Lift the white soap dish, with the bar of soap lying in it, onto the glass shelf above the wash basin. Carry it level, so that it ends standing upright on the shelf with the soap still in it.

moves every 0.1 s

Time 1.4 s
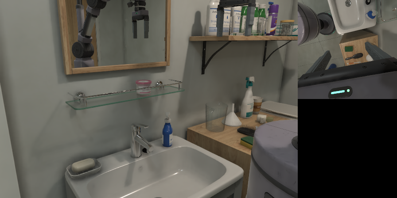C514 R579496469500600500442500581110e591436390

R500500500500500500496
R495505498
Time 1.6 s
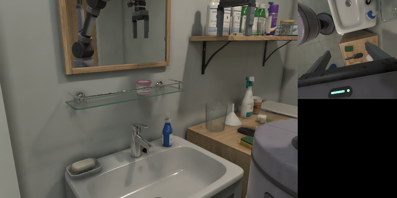C514 R579496469500600500442500581110e591436390

R486513495501500501489
R476522491502500501500
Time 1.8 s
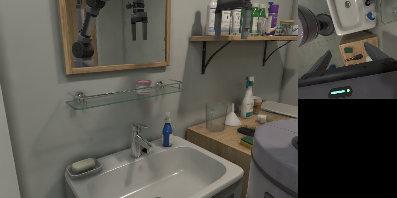C514 R575500467499600501442499582099e590436389

R469529487502500501487
R465532486502500502500
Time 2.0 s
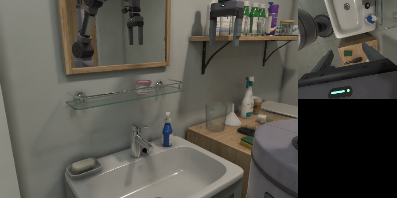C514 R568507464499600502442498581092e588434386

R464533486503500503492
R464533486503500503500
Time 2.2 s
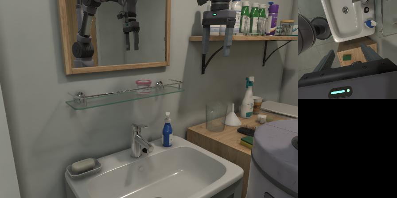C514 R560515461497600504442495581084e587434384

R464533486503500502493
R464533486503500502500
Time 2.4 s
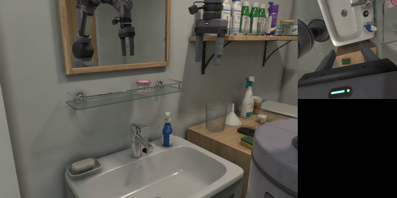C514 R552522458497600507442493581077e584434383

R464534486502500503493
R464533486502500503500
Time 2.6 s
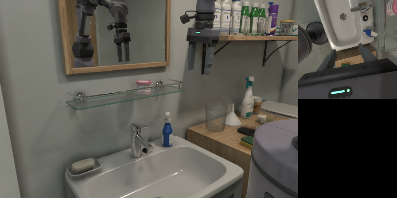C514 R544530455495600508442491581070e582434383

R464533486503500503493
R463534486503500503500
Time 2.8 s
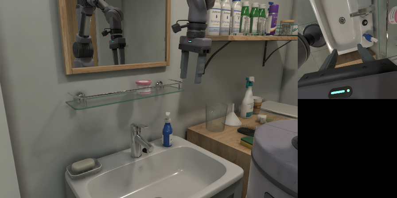C514 R538536453494599510443489581063e579435383

R464534486502500503493
R464533487502500503500
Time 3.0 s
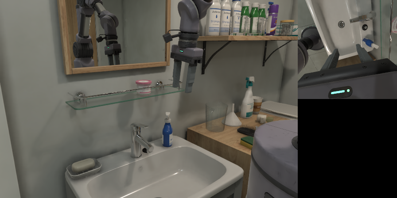C514 R528545449492599512443486581056e574437385

R464533487503500503492
R464534486503500503500
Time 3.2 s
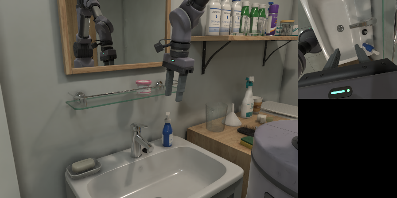C514 R520553446491599514443484581048e570439386

R463534486503500503493
R463533486
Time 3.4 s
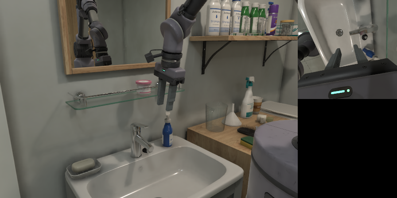C514 R512560443490598516444481581041e564442388

R464533486502499503493
R464534486503499503500
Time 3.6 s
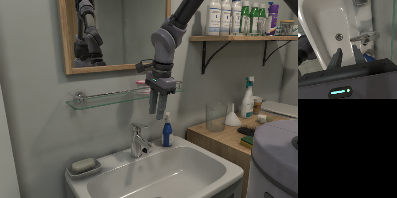C514 R504568440488598517444479580034e557446389

R464534486503500503493
R463534486503500503500
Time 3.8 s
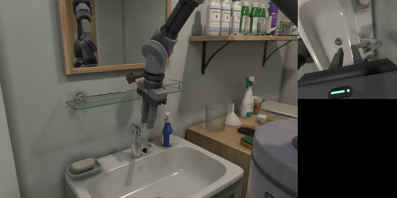C514 R496575437487597519444477580027e551450390

R463533486503500503493
R463533486502500503500
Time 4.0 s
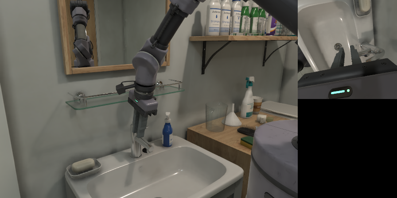C514 R488583434486597521445474579020e544456390

R463534487502499503495
R462533489503499503500
